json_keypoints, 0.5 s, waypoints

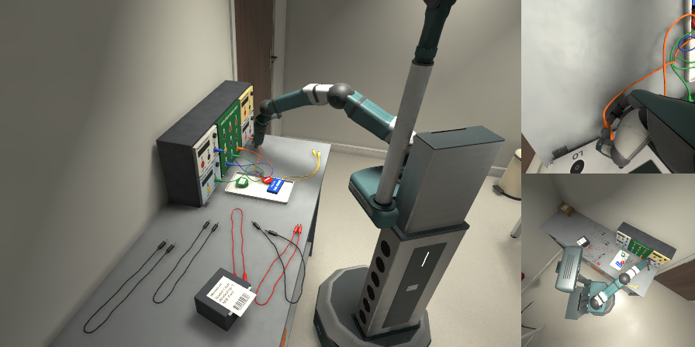R 633 475 44, 81 15 -57, -59 24 -77, 3, tips 18 34 106, 19 57 108, 7 46 62. Base. Camera -783 765 857, 79 -18 -58, -22 -97 0
{"arm": {"points": [535.8, 456.5, 112.3, 639.3, 472.1, 52.5, 626.0, 477.4, 35.1], "thumb": [17.9, 33.8, 106.4], "index": [18.7, 57.2, 107.7], "middle": [6.6, 45.6, 62.4]}, "base": [0.0, 0.0, 0.000]}

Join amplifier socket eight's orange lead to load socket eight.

{"arm": {"points": [541.4, 468.8, 112.6, 644.5, 484.2, 52.1, 632.7, 489.2, 36.7], "thumb": [18.4, 37.9, 104.4], "index": [19.4, 53.1, 105.7], "middle": [6.7, 45.6, 62.3]}}
